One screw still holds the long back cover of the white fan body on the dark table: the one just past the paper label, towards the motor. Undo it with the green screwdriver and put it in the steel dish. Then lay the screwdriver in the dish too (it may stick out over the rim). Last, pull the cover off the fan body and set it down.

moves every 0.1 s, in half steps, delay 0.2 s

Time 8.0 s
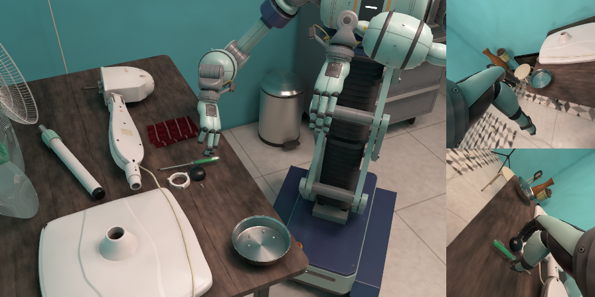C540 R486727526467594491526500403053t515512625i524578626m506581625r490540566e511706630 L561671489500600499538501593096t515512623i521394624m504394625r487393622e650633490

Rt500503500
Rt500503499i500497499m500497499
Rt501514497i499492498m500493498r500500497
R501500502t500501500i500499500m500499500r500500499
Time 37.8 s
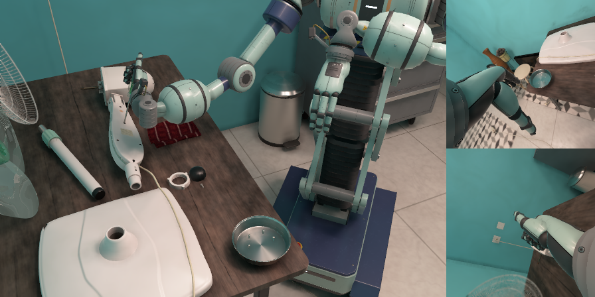C540 R420680562416478550545521586000t564595580i522551575m505551578r488548574e511687567 L561671489500600499538501593096t515512623i521394624m504394625r487393622e650633490

hold
Rr500500499
hold
hold
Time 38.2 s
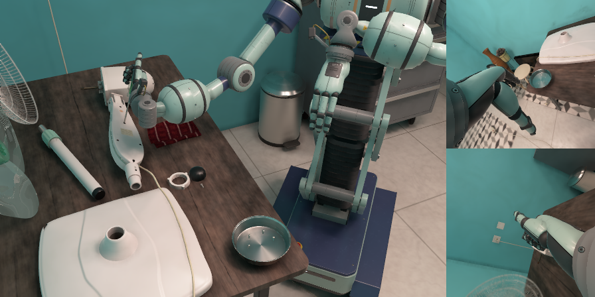C540 R420680562416478550545521586000t565596580i523551575m505551578r488548573e511686567 L561671489500600499538501593096t515512623i521394624m504394625r487393622e650633490

Rm500498495
Rm499500500
Ri500500499m500500499r500500499
Ri500500497m500500497r500500498
Ri500499496r500499497
Ri500499495m500499495r500499496
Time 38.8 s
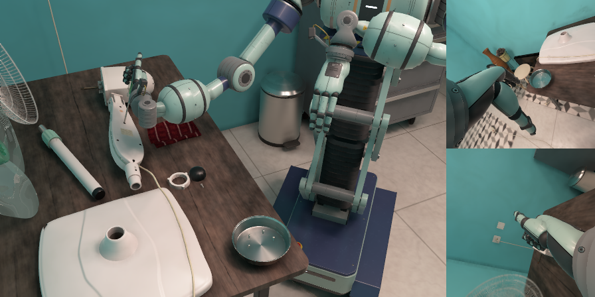C540 R420680562416478550545521586000t565596580i523551575m505551576r488548573e511686567 L561671489500600499538501593096t515512623i521394624m504394625r487393622e650633490

Ri500499495m500500495r500500496
R503504505500498500500i500499495m500500494r500500495
R501508502502492501500i500500495m500500494r500500495
R500510494508476502500i500500495m500500494r500500495
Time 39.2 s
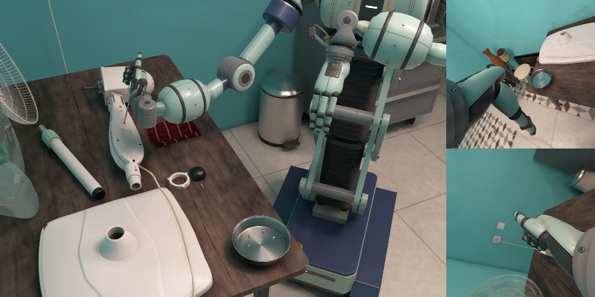C540 R420680562416477550545521586000t565596580i523550572m505549572r488547570e511686567 L561671489500600499538501593096t515512623i521394624m504394625r487393622e650633490

R497510487512462501500i500500495m500500494r500500495
R496510482514454502500i500500495m500500494r500500495
R499510481515452504500i500500495m500500494
R502510478519444505500i500500495m500500494r500500495
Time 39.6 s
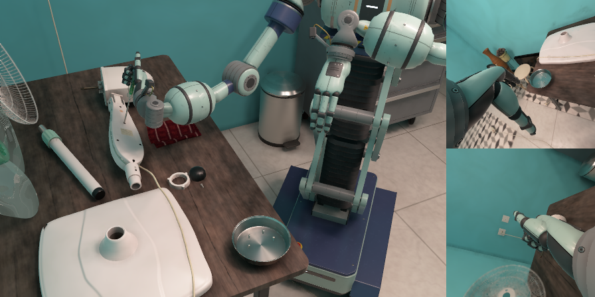C540 R419680560410474535531518593000t566595580i523548569m505548569r488545567e516694571 L562670490500600499538501593096t515512623i521394624m504394625r487393622e650633490

R505512472523430506500i500500495m500501494e531566595
R510514470527418507500i500500495m500501494r500500495e521562625
R516516471529406508500i500500495m500501494e510546651
R524518471531398508500i500500495m500501494r500500495e490520671
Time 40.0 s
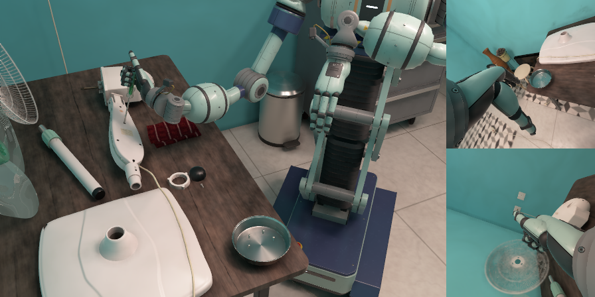C540 R419679553405469491489505599000t567594580i522547568m505546567r488544566e524709587 L562671489500600499538501593096t515512623i521394624m504394625r487393622e650633490

R531520477533396509500i500500495m500501494e464486683
R535522484533400509500i500500494m500501494r500501495e444454667
R529520493527422507500m500501493r500501495e450448613
R521518499520444503500e460456566
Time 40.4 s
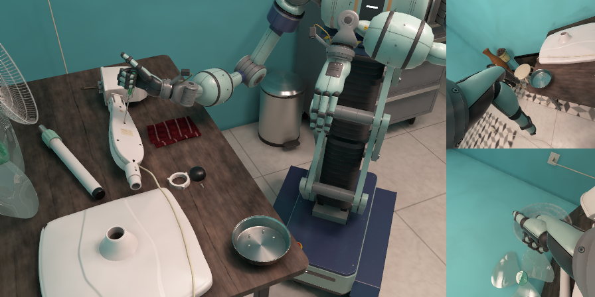C540 R424680544439473426427482567000t567594580i522546567m505545566r488543565e523715624 L562670490500600499538501593096t515512623i521394624m504394625r487393622e650633490

R515518504518454503500i500501494r499501495e440434563
R513518505516456502500m500501493e409396569
R513518507516456502500e395364559
R513518512518454503500i500501494r500501495e400354536
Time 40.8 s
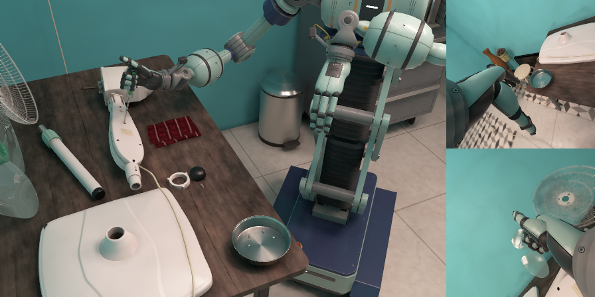C540 R432681541480484403407471524000t567594580i522545566m505544565r488542564e514703647 L562671489500600499538501593096t515512623i521394624m504394625r487393622e650633490

R515518514518450503500m500502493e411360508
R517516515517450505500e424378482
R517516515519450505500r500501495e440402468
R514514518517454505500m500502493e453426459
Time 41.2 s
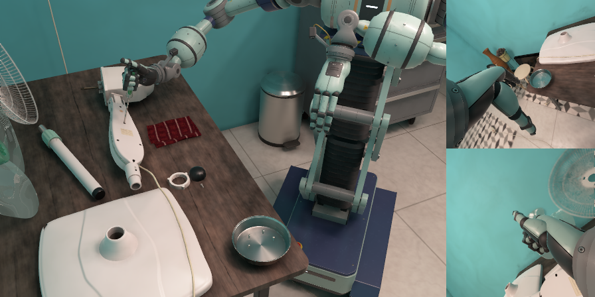C540 R437683541514494401406468488000t567594580i522544565m505542564r488541563e495674658 L562670490500600499538501593096t515512623i521394624m504394625r487393622e650633490

R512512524515456504500r500501495e461448452
R512512526515458504500e468464450
R512510526517458505500m500502493r500501494e472474449
R512512526517460505500e481498454
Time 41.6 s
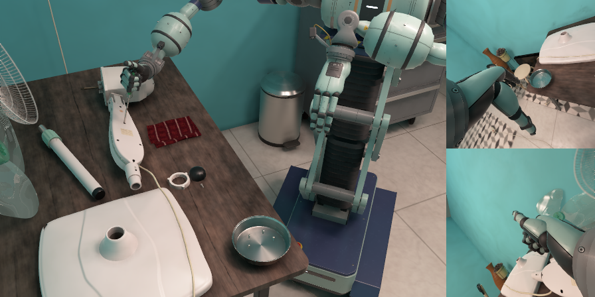C540 R441685543547505412417468455000t567594580i522544564m505542563r488541563e486657653 L562670490500600499538501593096t515512623i521394624m504394625r487393622e650633490

R509510527515460504500i500501494e492532459
R507512527515460504500m500503493
R506512524515460506500
R507512522517460507500
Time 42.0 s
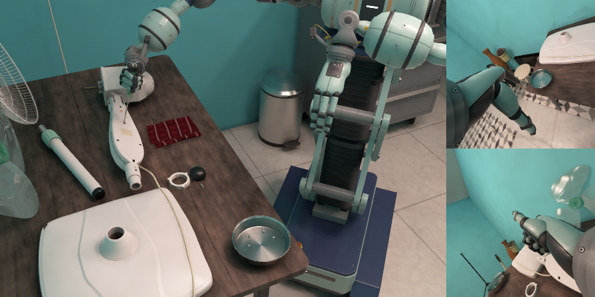C540 R445686546570514430435472429000t568594580i522543564m505541562r488540562e482653645 L562670489500600499538501593096t515512623i521394624m504394625r487393622e650633490

R507512520517460507500m500503493
R506512516513470505500
hold
R501510511506496502500
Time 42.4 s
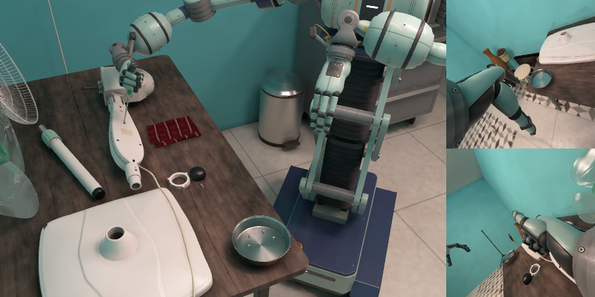C540 R447687550587522455460477411000t568594580i522543563m505541561r488540562e481662634 L562670490500600499538501593096t515512623i521394624m504394625r487393622e650633490

hold
Ri501502494m500503493
R500508506
R500506506501504502500i500502496m500503496r499502497
